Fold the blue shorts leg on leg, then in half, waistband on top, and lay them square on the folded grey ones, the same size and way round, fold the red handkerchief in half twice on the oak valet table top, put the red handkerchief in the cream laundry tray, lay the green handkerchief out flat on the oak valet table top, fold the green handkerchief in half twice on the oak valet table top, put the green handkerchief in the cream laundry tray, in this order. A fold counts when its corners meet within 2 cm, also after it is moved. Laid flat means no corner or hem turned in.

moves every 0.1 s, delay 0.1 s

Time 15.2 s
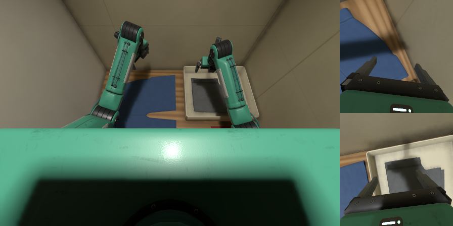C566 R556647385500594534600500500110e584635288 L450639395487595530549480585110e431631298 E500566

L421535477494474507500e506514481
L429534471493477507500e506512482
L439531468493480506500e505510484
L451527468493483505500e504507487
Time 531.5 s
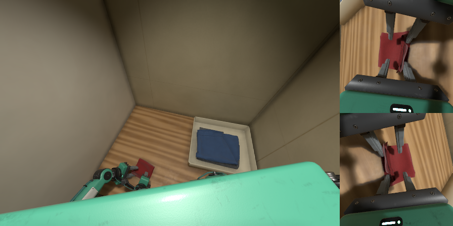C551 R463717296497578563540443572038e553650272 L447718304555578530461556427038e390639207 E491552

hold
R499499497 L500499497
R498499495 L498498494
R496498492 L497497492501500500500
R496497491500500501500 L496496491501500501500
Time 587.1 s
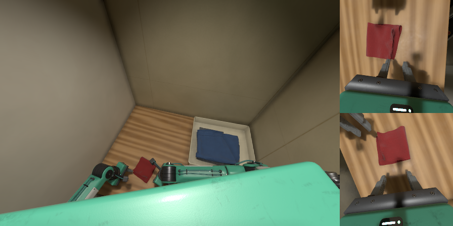C551 R483708296467593518548500587060e592643281 L439713298532594516454529416032e391639205 E491552

L504500506498500504496
L504500508497499505500
L505501509496499506496
L506501509495499507500
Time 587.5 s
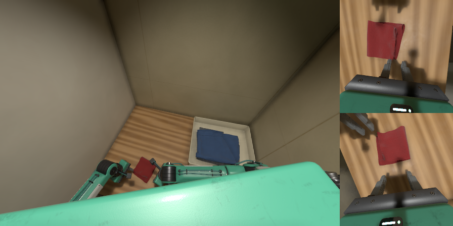C551 R483708296467593518548500587060e592643281 L441714301524596512453522415024e394642210 E491552

L506501509495500507496e515509519
L507501509496500507500e515509519
L507502508496499507496
L507503508497499506500
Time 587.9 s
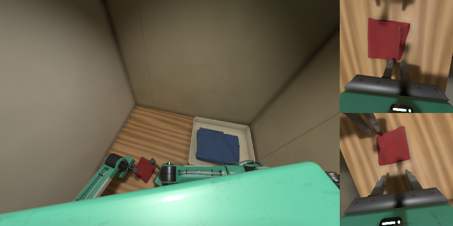C551 R483708296467593518548500587060e592643281 L443715305514599506452512413016e400645218 E491552

L508504507497500505496
L508505507497500505500
L507506505498500505497
L503508501498500506500
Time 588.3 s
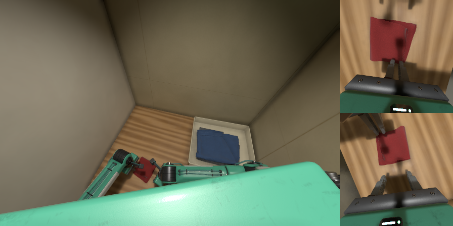C551 R483708296467593518548500587060e592643281 L446718308507600501452505413008e404648224 E491552

L499509497498500504497
L497508493498500502500
L495506490499500501505
L495504490
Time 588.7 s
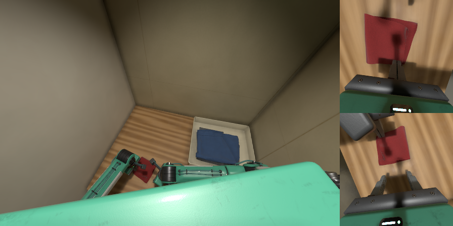C551 R483708296467593518548500587060e592643281 L445721307503600499451500413001e405648225 E491552

L496502492500500500500
L497501494
L499501496
hold
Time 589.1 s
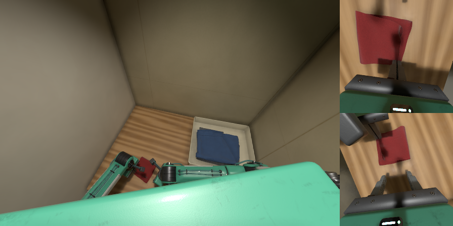C551 R483708296467593518548500587060e592643281 L443722304503600499451500413002e404647223 E491552

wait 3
L500500499
L500501499
L500502499
L501502499
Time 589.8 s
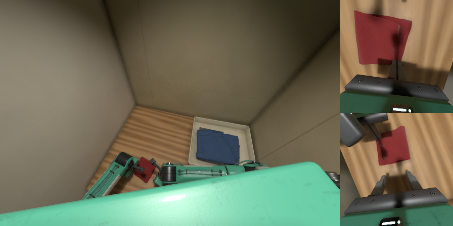C551 R483708296467593518548500587060e592643281 L443723304503600499451500413002e404647222 E491552

L501502499
L501502499
hold
hold
hold
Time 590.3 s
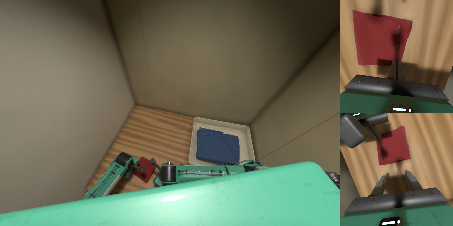C551 R483708296467593518548500587060e592643281 L443723304503600499451500413002e404647223 E491552

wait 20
L500498499
L500494499
L500490499501500498500
L500488498502500496538
L499488497504500493500
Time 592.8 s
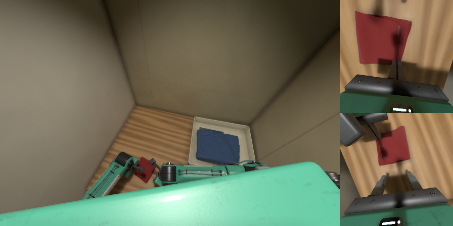C551 R483708296467593518548500587060e592643281 L443721304504600499451502413002e402647221 E491552

L498489496505501490500
L496490494505501489500
L495491493505501490500
L495493492505501491500
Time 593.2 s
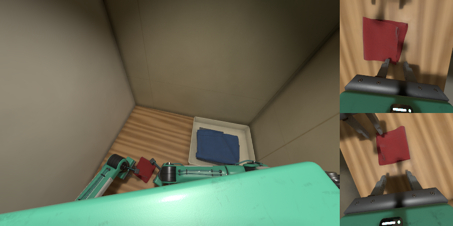C551 R483708296467593518548500587060e592643281 L442716302518598506452514414040e396643214 E491552

L496495492504500492500
L496496493503500494500
L497497495502500496500
hold
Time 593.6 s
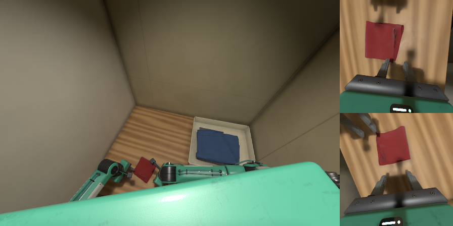C551 R483708296467593518548500587060e592643281 L440715300527596510453523415040e393641210 E491552

hold
hold
R498499504500500499496 L496492500499497501505
R494499510499500498500 L490484501497494502500e499499499
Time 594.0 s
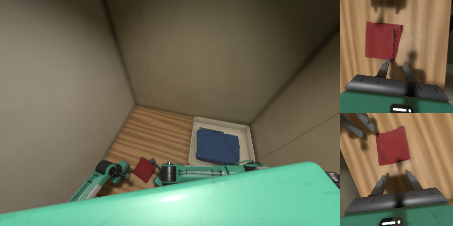C551 R483708296467593518548500587060e592643281 L440714299529595511454524415040e392640209 E491552

R491499515497500496496 L486478503495491502500
R489499518496500495496 L485475505494488503500
R487499519496500495500 L484473506494487504500
R485499520496500495496 L485474506494486504500
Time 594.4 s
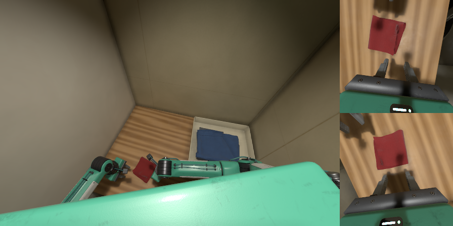C551 R479708303473595514548501587052e584642287 L434705301524597508466516407045e390639210 E491552

R485500520496500494500 L489478506494486503500
R484501520495500493500e468494521 L492480508495485502500
R483502520494500492500 L495482511495485502500
R482504520494499492500 L497484514496485502500e513509515
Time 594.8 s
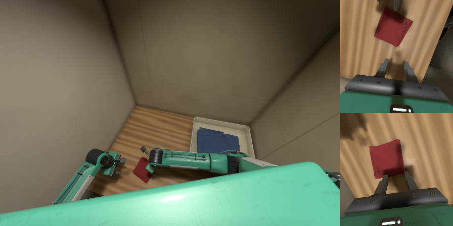C551 R473709310480598508549503587048e574641293 L429697304519598505483509402045e391640212 E491552

R483507517494500493500 L498485515496485502500
R485508515495500493500 L499485516496485501500
R487509511496500495500 L499486516497486501500
R490511507497500498500 L500489514498488501500
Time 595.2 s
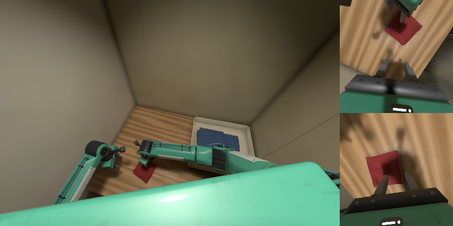C551 R465712318491600499548505587048e559638298 L428691310516599503505502400045e396644219 E491552

R494513504498500500500 L500491511499490501500
R497512502499500500500 L501492509500493500500
R499507500 L501495504500496500500
L501498501
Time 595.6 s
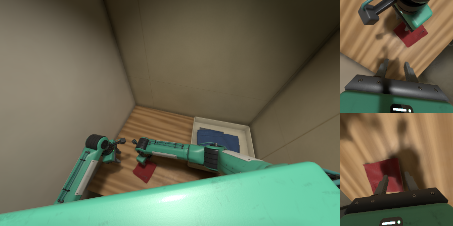C551 R461718320494600495548507587048e551638298 L427687316515599503521500402045e399645224 E491552

hold
hold
R501500500500500500496
R501502500
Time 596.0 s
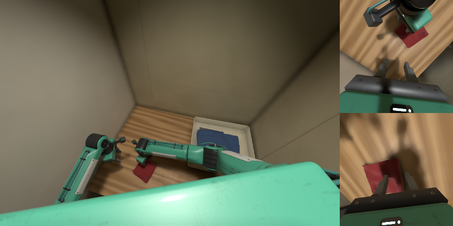C551 R461718320494600495548507587048e551638298 L427687316515599503521500402045e399645224 E491552

R501503501
R501504500
R501504500
R501505500
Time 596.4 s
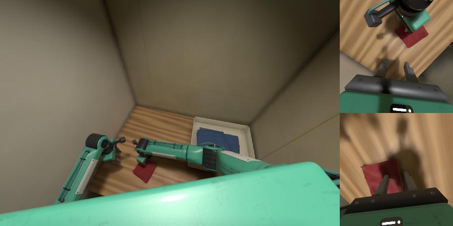C551 R461720320494600495548507587044e550638298 L427687316515599503521500402045e399645224 E491552

R501504500
R501503500
R502502500
R502502500
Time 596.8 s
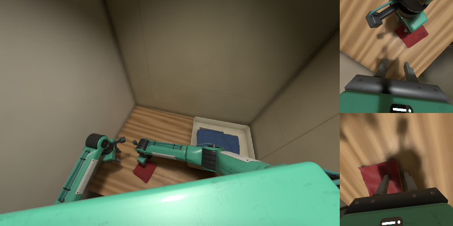C551 R462722321494600495548507587044e550638298 L427687316515599503521500402045e399645224 E491552

hold
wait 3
R500500499
R500501499500499500500
hold
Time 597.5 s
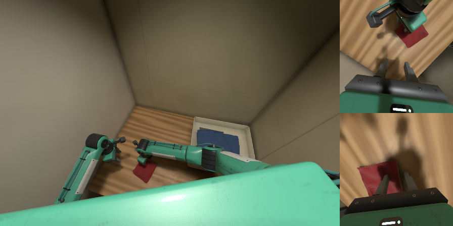C551 R461723321494600495548507587044e549638297 L427687316515599503521500402045e399645224 E491552

R501501499
R501501499
R501501499
R501501500
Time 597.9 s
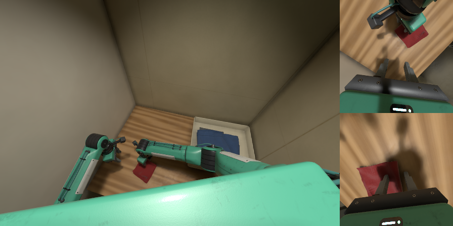C551 R461723321494600495548507588044e549638297 L427687316515599503521500402045e399645224 E491552

R501501499500500501495
R500501498
R500501497500500500495
R499500496
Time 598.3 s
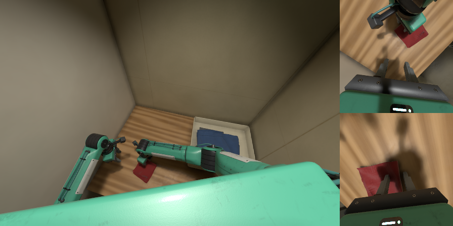C551 R461724321494600495548507588035e548638297 L427687316515599503521500402045e399645224 E491552

R499500495500500500496
R499500495499500501495
R499500496500500501496
R500500496
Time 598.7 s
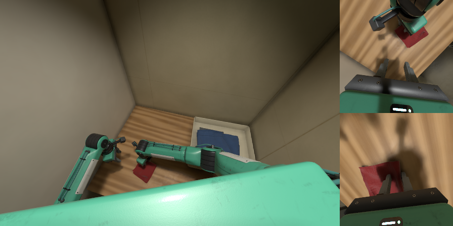C551 R460724319494600495548507588027e548638297 L427687316515599503521500402045e399645224 E491552

R499500496500500500496
R499500496
R499500496501500500496
hold
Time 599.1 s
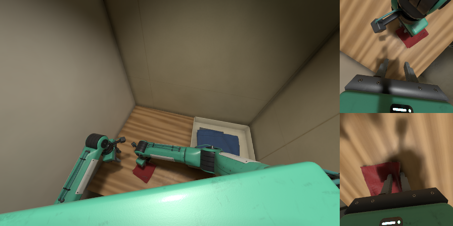C551 R460724318494600495548507588020e548639296 L427687316515599503521500402045e399645224 E491552

R501501497501500499496
R501501497501500499500
R500500498501500499496
hold
